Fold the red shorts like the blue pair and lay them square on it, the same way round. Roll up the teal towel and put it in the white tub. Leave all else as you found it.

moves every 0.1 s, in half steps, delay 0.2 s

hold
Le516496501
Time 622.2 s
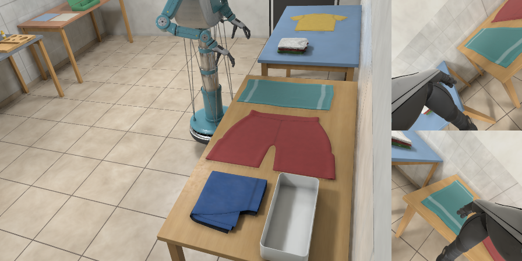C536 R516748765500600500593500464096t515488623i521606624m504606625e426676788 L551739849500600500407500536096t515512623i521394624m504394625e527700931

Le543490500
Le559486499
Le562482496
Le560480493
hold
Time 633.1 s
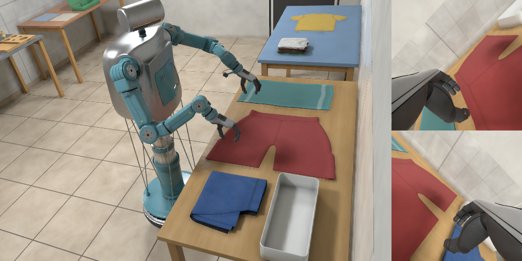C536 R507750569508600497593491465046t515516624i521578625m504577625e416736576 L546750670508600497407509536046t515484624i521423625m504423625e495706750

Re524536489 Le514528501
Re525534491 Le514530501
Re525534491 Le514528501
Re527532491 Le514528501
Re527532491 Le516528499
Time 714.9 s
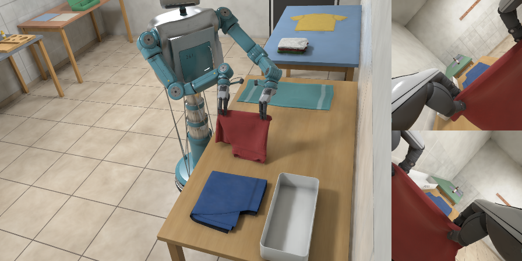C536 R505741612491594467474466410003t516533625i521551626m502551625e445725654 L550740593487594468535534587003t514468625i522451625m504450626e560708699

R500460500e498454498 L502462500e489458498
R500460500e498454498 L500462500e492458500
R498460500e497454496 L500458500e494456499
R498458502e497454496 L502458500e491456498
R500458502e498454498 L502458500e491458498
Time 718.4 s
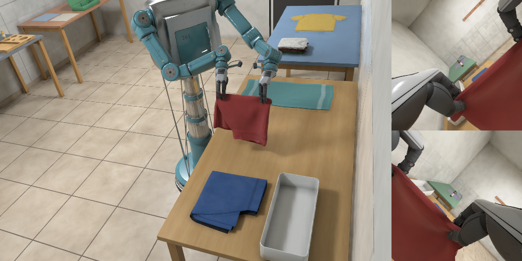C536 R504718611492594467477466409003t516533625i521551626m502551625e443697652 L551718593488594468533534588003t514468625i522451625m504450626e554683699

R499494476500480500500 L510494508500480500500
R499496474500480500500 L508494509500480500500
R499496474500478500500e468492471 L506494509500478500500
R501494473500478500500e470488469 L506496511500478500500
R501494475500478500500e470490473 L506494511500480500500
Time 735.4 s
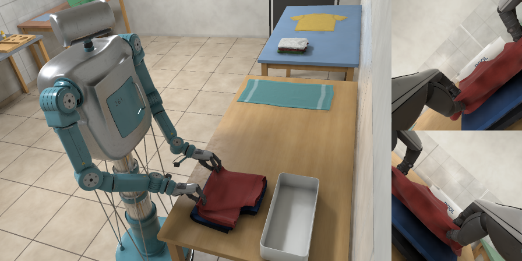C536 R471777499553584486581445479002t519533625i521551626m502550624e369712485 L488777546552584481422555529003t512468624i522451625m504449626e416713618

R483516505500500498500 L481516508500500498500
R489510504
L496504503
hold
hold
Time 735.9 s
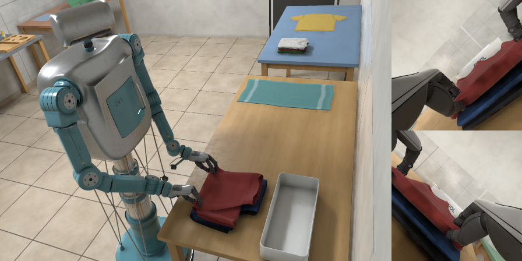C536 R466781501555582486579443479002t519533625i521551626m502550624e368712486 L484780547554582480423557528003t512468625i522451625m504449626e414714618

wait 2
R498498500t500532486i497478489m502493496 L498500500t506467486i497520490m501511493
R496496501t498514495i500499499m502506500 L496498503t504485495i499500499m500496498
R496496501t497492499i500517500m501518501 L494498503t503506499i500481501m500478501
R496496501t496484500i499523500m501521501 L494496503t503515500i500477501m501476500
R496496501t497480500i499521499m501518500 L496496501t502519501i499478499m502479499
R494496501i499514499m501512500 L496496501t501513501i500486499m501491499
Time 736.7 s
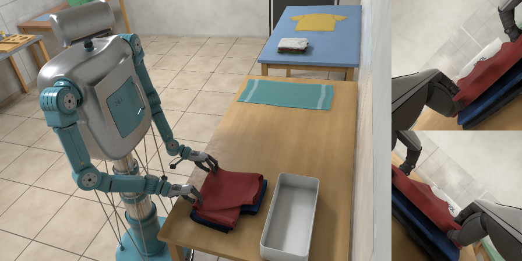C536 R465780501555582486580443479013t517532624i522560626m504561625e367712486 L483780548554582480423557528014t514468623i521441626m503437626e414714619

R494496501t500495500i500505499m500506500 L496494501t500504500i500494499
R496496501t500501500 L496494501i500499500
R496496503t500502500i500499500 L496496501m500501500
R496496503 L496496501
R496496501 L494496501
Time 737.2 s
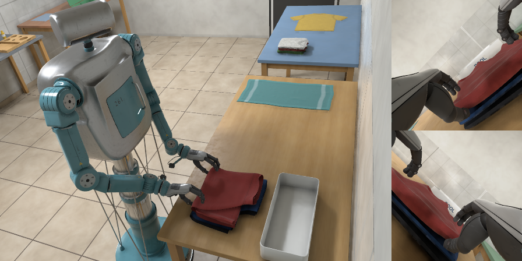C536 R464779502555582486580443479045t515517624i521577625m504576625e365712485 L482779548554582480423557528045t515483624i521424625m504423626e413714621

R496496501 L494496503
R496496501 L496496503
R494496501 L496496501
R489492504501500504500 L489492504503500504500
R483484505502500510500 L483486509504500509500
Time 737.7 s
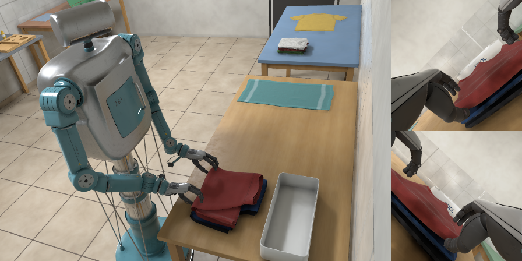C536 R463778502555582486580443480044t515517624i521576625m504576625e363712485 L481778549554582480423557528044t515483624i521424626m504424626e411714622

R482468501503500516500 L484468513505500515500
R483454497505502517500 L490452514507498517500
R492450491506504521500 L500450512508500523500
R499456486507506527500 L510456512509500527500
R505456481510506531500e520488457 L515456514509502529500
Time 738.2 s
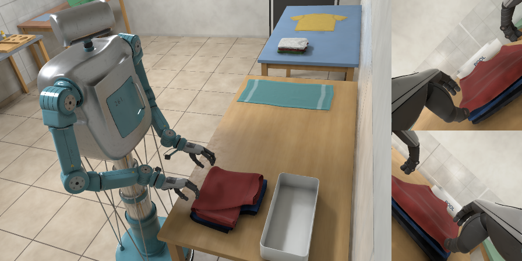C536 R458770502545588488585453477044t515517624i521576625m504576625e356712482 L477770551544589484417546530044t515483624i521424626m504424626e406713627

R504452477510506531500e530486454 L517454517511502528500
R501450473508506529500 L519450517511502528500
R501450471507508527500 L520448519509502527500
R503450471509506525500 L520448521509502525500
R505452473508506523500 L522452520508500523500
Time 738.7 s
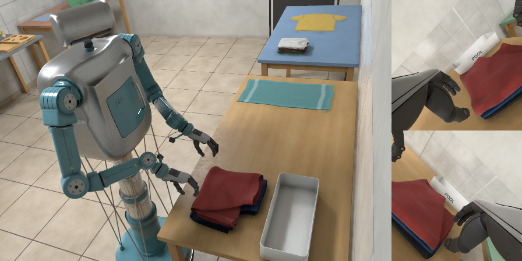C536 R458758496520598494593479469044t515517624i521576625m504576625e360709472 L481758556520598493409521534044t515483624i521424626m504424626e415711634

R506460477506504519500 L519460515506500519500e547486503
R503472481503504514500 L512472510505500513500
R500484490 L507486507
R500494498500500502500 L503494504500500502500
L500498500
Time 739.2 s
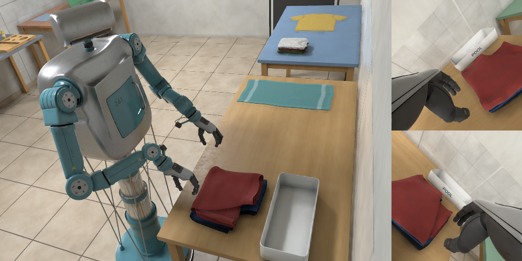C536 R458748490504600498593496464044t515517624i521576625m504576625e368705466 L485748560504600499407504536044t515483624i521424626m504424626e427708635

hold
hold
R494500513t500498500i500502500m500502500 L489500496t500502500i500498500m500498500
R487498529 L474498491
R480494544 L457494486
R476492557 L446492482
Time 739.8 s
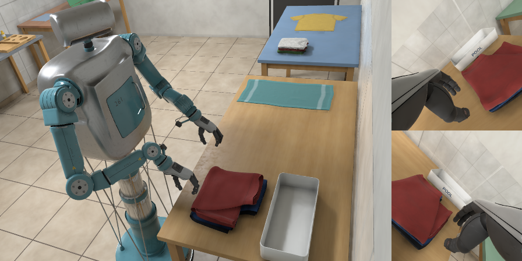C536 R458747491503600499593496464044t515517624i521576625m504577625e368705467 L484747560503600499407504536045t515483624i521424626m504423626e427708635

R473492562e497514529 L441492479
R473492562 L443494480
R479494551 L454494484
R485496537 L467496488
R491498518 L482498493
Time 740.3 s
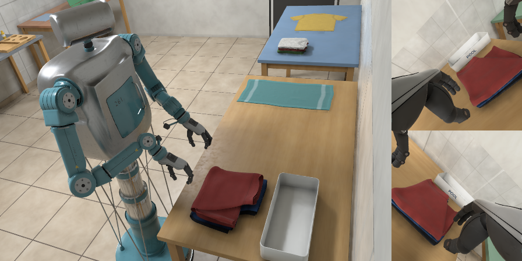C536 R452745506504600498593496464047t515516624i521578625m504578625e367709474 L471745556503600498407504536048t515485624i521422626m504422626e420711633

R497500507
hold
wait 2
B500501500
B500505500
B500509500
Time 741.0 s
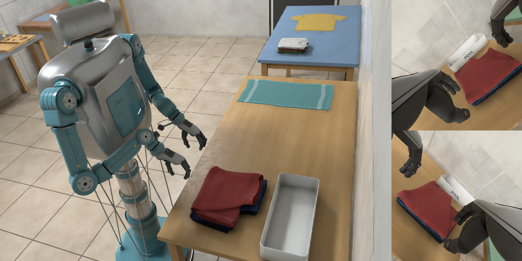C536 R450745511503600498593496464047t515516624i521578625m504578625e366710477 L466745554503600498407504536048t515485624i521422626m504422626e417711632

B500514500
B501520499
B501525499
B500529499
B500533500
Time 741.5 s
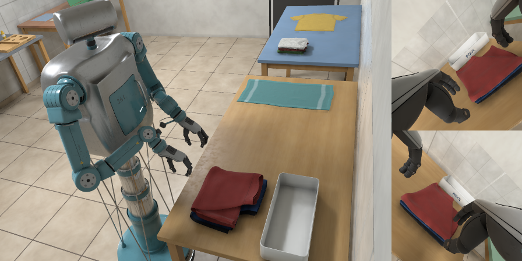C536 R452745516504600499593496464047t515516624i521578625m504578625e369710483 L468745559503600499407504536048t515485624i521422626m504422626e420711637

B501537500
B501541499
B501545499
B501549499
B501553499
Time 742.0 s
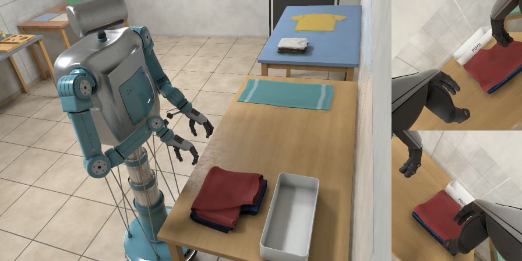C536 R458745532503600499593496464047t515516624i521578625m504578625e376710500 L474745575503600499407504536048t515485624i521422626m504422626e427711655

B501556499
B501559499
B501562498
B502564498
B502566499
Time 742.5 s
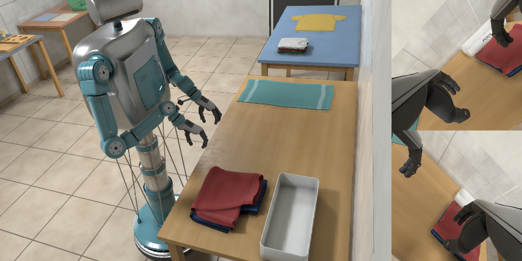C536 R470745561503600499593496464047t515516624i521578625m504578625e387710528 L487745604503600498407504536048t515485624i521422626m504422626e439711683

B501568499
B501570498
B502572498
B502572499
R502500500 B501573499
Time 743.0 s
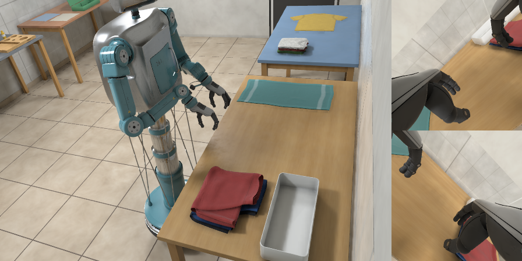C536 R485745595503600498593496463047t515516624i521578625m504578625e401710563 L502745638503600498407504537048t515485624i521422626m504422626e454711717

B501573498
B502573498
B502572499
B501572499
B501571498
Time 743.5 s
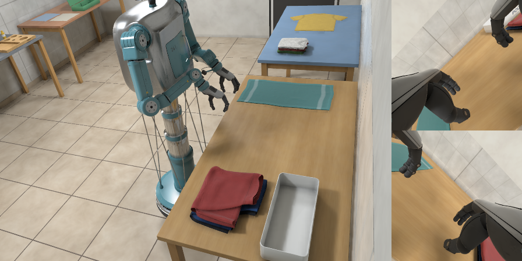C536 R500745632503600498593496462047t515516624i521578625m504578625e417710600 L517745675503600498407504538048t515485624i521422626m504422626e470711754

B501570498
B502568499
B502566499
B501563499
B501561499
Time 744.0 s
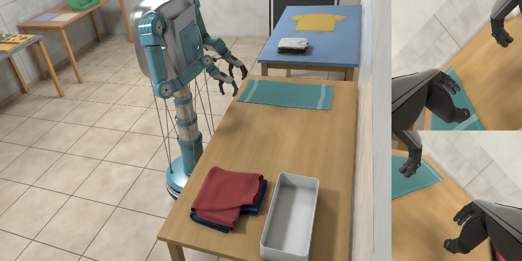C536 R516745668503600498592496462047t515516624i521578625m504578625e432710636 L533745711503600498408504538048t515485624i521422626m504422626e486711790

B501558499
B501555499
B501552499
B501548499
B501544499
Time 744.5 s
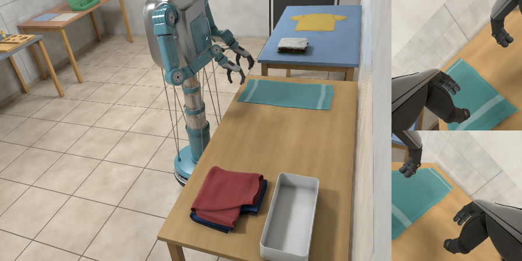C536 R528745696503600498592496462047t515516624i521578625m504578625e445710667 L546745739503600498408504538048t515485624i521422626m504422626e500711820

B501540499
B501536499
B501532499
B500527499
B500523500
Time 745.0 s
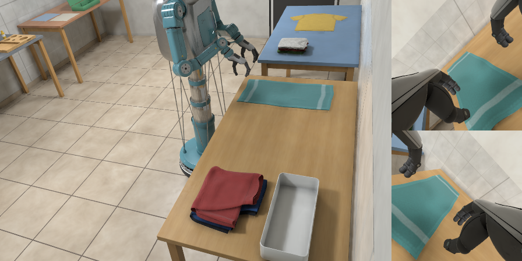C536 R538745718503600498592496461047t515516624i521578625m504578625e455710689 L556745761503600498408504539048t515485624i521422626m504422626e510711842

B500518500
B501513500
B501508499
hold
hold
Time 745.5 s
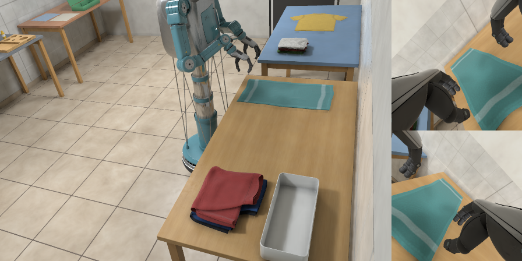C536 R544745731503600498592496461047t515516624i521578625m504578625e459710700 L561745774503600498408504539048t515485624i521422626m504422626e515711853

hold
hold
hold
hold
R500506500e494510509 L500506500e491508496
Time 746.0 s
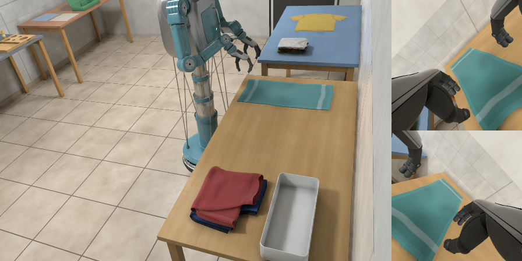C536 R544745731503600498592496461047t515516624i521578625m504578625e460710700 L562745774503600498408504539048t515485624i521422626m504422626e516711853

R500518500e488526523 L500518500e478522490
R498532500e483542530 L500532500e473538487
R500542500e484550532 L500542500e473546487
R500552500e484552532 L500552500e473548489
R500554500e485550527 L500554500e476546490
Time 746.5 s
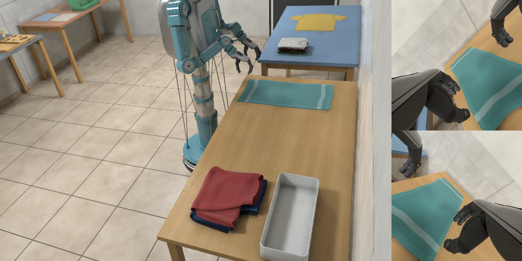C536 R544749731503600499592497461047t515516624i521578625m504578625e457715704 L562749774503600498408503539048t515485624i521422626m504422626e512716852

R500548500e490548522 L500548502e480546492
R500542500e493548520 L500542500e484546491
R500542500e495548517 L500540500e486546490
R500544500e493546518 L500544500e486546490
R500544500e493546518 L500544500e486544490
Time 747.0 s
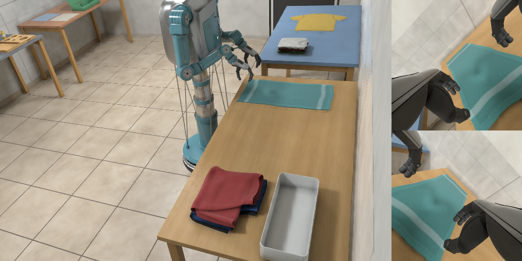C536 R544762731503600498592496461047t515516624i521578625m504578625e454728711 L562762774503600498408504539048t515485624i521422626m504422626e506728849

R500542500e495546517 L500544500e488544492
R500542500e495546519 L500542500e488544492
R500542500e495546519 L500542500e486544490
R500542500e493544520 L500542500e486544488
R500542500e492544524 L500542500e483542487
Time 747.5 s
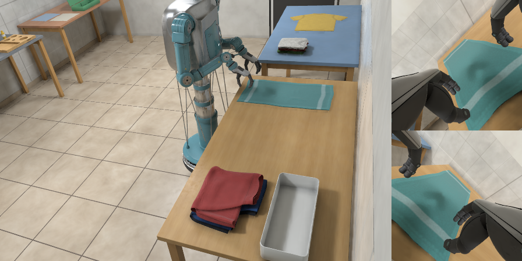C536 R544773731503600498592496461047t515516624i521578625m504578625e452740715 L562774774503600498408503539048t515485624i521422626m504422626e503740847

R500538500e493542528 L500536500e481542485
R500526500e495540527 L500526500e483540483
R500512502e497524527 L500512500e483524485
Re497506519 Le488506490
R500500500
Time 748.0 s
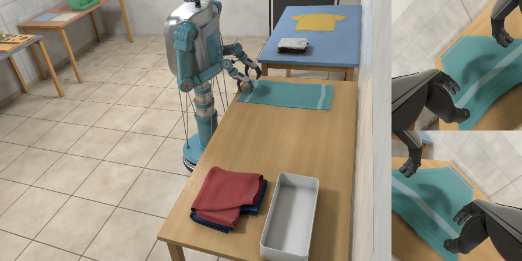C536 R544783731503600499592496461047t515516624i521578625m504578625e451752722 L562783774503600498408504539048t515485624i521422626m504422626e498751844

hold
hold
hold
R496510499 L498512498
R493520497500500502500e496500480 L495522497500500502500e510500508
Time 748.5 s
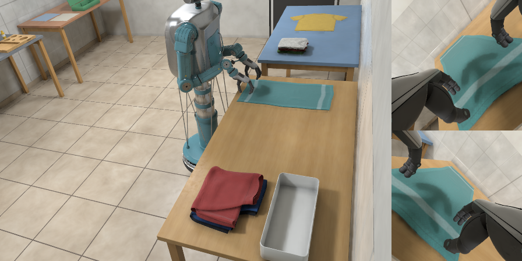C536 R544784731503600498592496461047t515516624i521578625m504578625e450753724 L562783774503600498408504539048t515485624i521422626m504422626e497752843

R493526497501500504500e499500472 L493526497e517502513
R495524497e499500474 L495524497502500502500e516500511
R496520499502500502500e500498478 L498520498e514500510
R498514500e502498479 L498514500e516500511
R500510500e504500479 L500510500e517500513
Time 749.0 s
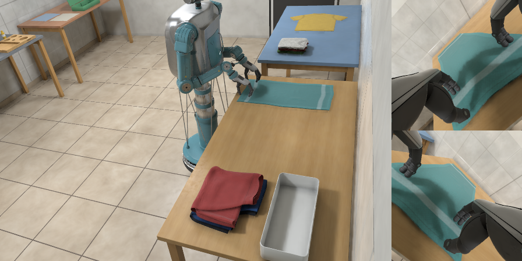C536 R543788730502600499592498461047t515516624i521578625m504578625e450753720 L561788773502600499408502539048t515485624i521422626m504422626e499752845

R500510500e505500481 L500510500e516500511
R500510498 L500510500e516500511
R500510500 L500510500e514498512
Le509498506
R500506500
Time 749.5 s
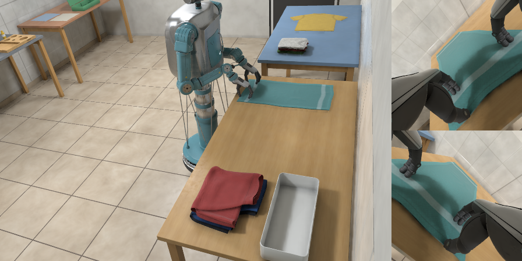C536 R542791730502600499592498461047t515516624i521578625m504578625e450752715 L561791773502600500408502539048t515485624i521422626m504422626e503752848

Li500499500
Rt500499501
Ri501501500
Rt500505500i500495500m500495500 L500506502500500502500t500495500i500505500m500505500
hold
R502506500500500502500m500495500 L502506500i500505500m500505500
Rt500505500i500495500m500495500 L502506500500500502500t500496500i500506500m500505500
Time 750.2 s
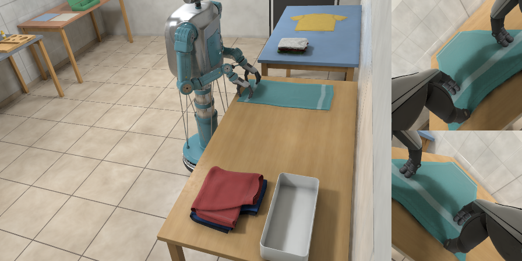C536 R543791730502600500592498461047t515516625i521578625m504578625e451752715 L561791773502600499408502539048t515485624i521422626m504422625e505752848

R502506498500500502500i500495500m500495500 Lt500496500i500506500m500505500
Rt500504500i500495500m500495500 L500506500503500504500t500496500i500506500m500505500
R500506498500500502500t500505500i500495500m500495500 L500506500t500496500i500506500m500505500
R502506498501500504500t500505500i500495500m500495500 L500506500t500495500i500506500m500505500
Rt500505500i500495500m500495500 L500506500t500495500i500507500m500505500
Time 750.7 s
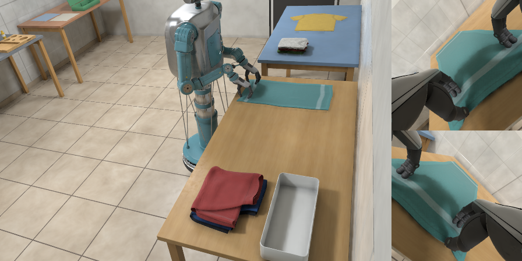C536 R543791730501600500592500461035t515520624i521570625m504570625e452752715 L561791773500600500408500539035t515480624i521430626m504430625e505752848

R500506500t500505500i500495500m500495500 L500506500501500504500t500495500i500507500m500505500
Rt500506500i500494500m500495500 Lt500495500i500507499m500505500
Rt500506500i500494500m500495500 Lt500495500i500508499m500505500
Rt500506500i500494500m500495500 Lt500495500i500507499m500505500
Rt500506500i500494500m500495500 Lt500494500i500506500m500505500
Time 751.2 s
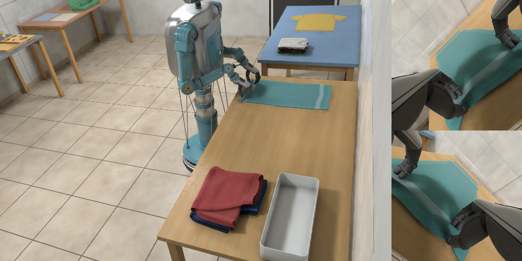C536 R543791730499600501592501461024t515525625i521564626m504564625e453752715 L562791773499600500408499539023t515475625i521437626m504436625e506752847

Rt500506500i500494500m500495500 Lt500494500i500506500m500505500
Rt500507499i500493499m500495500 Lt500493500i500506500m500505500
Rt500508499i500492499m500495500 Lt500492500i500508499m500506500
Rt500503499i500492499m500494500 Lt500496499i500509498m500506499
Ri500492498m500499499 Lt500494499i500506498m500502499
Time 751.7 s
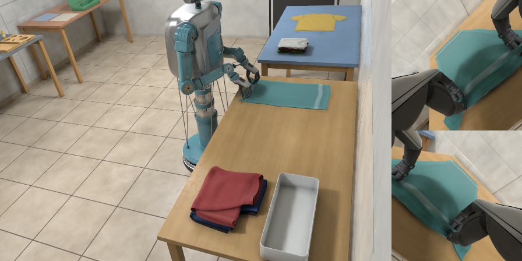C536 R543791730499600501592501461010t515531625i521556626m504557626e453752715 L562791773499600500408499539011t516470625i521445627m504443626e506752847

Rt501510497m500496498 Lt501481494i499511496m500507497
Rt502524492i499487494m501493496 Lt502469488i498517492m500511495
R498506498500500502500t504535486i498481490m501489495 Lt504461482i497523488m501514493
Rt505538483i497479489m501488494 L500506502i497523488
hold
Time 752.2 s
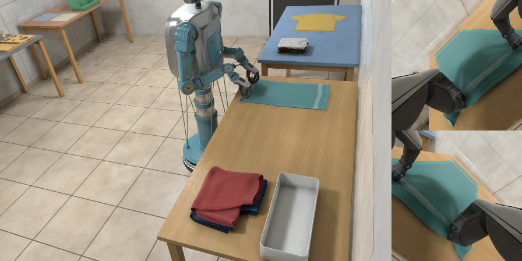C536 R543791730499600501592501461005t515532625i522549625m504554625e453753715 L561791773499600500408499539002t516466625i521450625m504447625e506752847

hold
hold
R500502498501500506500e509500492 L502500502503500504500e512502498
R502494498504500509500i497477488e521500484 L504494499506500509500e528502497
R507486497505500515500e537500479 L508486499507500515500e545502490
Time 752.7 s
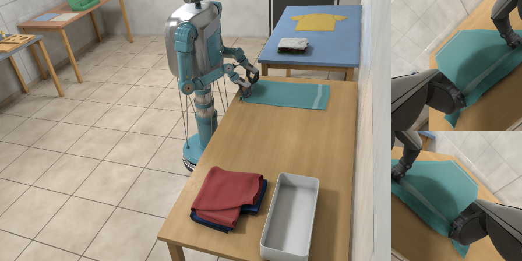C536 R543791730498600501592502461002t514535624i521551626m505553624e453753715 L561791773498600500408498539001t516465625i521450626m506449625e506752847

R511480494508500519500e548500483 L511480496508500519500i497524488e549500481
R513480493508500523500e557496481 L513480495508500523500e556498475
R515484493511500524500e563492476 L515484493511500524500e564494474
R519488492511500524500e566488471 L519488492511500524500e571492475
R521490492511500524500e568486471 L521490492511500524500e569488475
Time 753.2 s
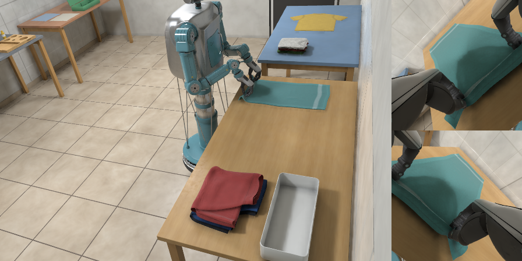C536 R545787729482598507590519461001t515535624i522551626m505552624e463752710 L563787772482598507409481538001t516466625i521451625m506449624e517752843

R521492492509500525500e566482473 L521492492511500524500t503463482e567484475
R521494492511498524500e564478474 L521494492509500527500e565480476
R521498492511498526500e561476476 L523498492509500527500e563478476
R522502490511500526500e559474479 L523502492511500524500e558476475
R522506490511502524500e556472481 L521506492511500524500e554474476
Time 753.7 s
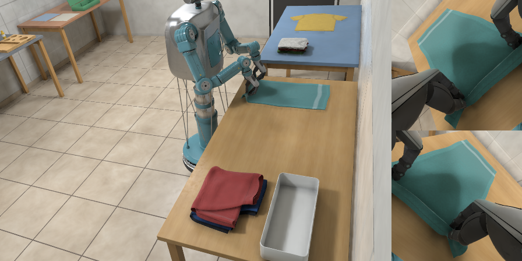C536 R549785727461591516584542465001t515535625i522550626m505552624e480748703 L568785770461590516417457535001t516466625i521451625m506450624e535749836

R521508490511500524500e552470484 L521508492509500525500e550472476
R519512492511500524500e551470488 L521512492509500525500e548470475
R519516492510500522500e549470491 L519516492509500525500e543470471
R515516493508500519500t505536483e540474495 L515516493508500521500e534474475
R511512496505500513500e530480498 L511512496507500513500e523482481
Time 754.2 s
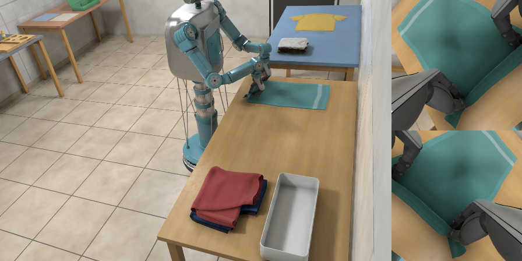C536 R554787725441577525571564470001t515534625i522550625m505551624e495741698 L572787768441577525429436530001t516466625i521451625m506450624e549742829

R506506497503500507500m500490496 L506508499503500506500e513490492
R502502498 Le504498497
hold
Ri497478488 L500500500
hold
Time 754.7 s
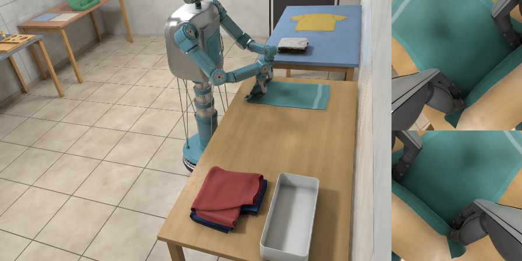C536 R556788725435570528565571473001t515534625i522550625m506551624e502736697 L574789767435571528435429527001t516466625i521451625m506450624e554737825

hold
hold
hold
R500500498
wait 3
R509502496 L509502496
R519504492e518484497 L519502492e517484491
R524504489e523480494 L525502491e522480490
R524502489e522482496 L525502493e520482488
